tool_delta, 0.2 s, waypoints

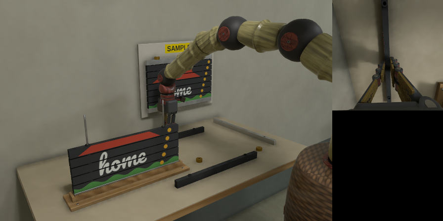R -1 508 1290, 0 100 0, 55 0 -83, 14. Base. Camera 538, -1 29 96, 100 2 0

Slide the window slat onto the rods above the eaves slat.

R498500471500500500486
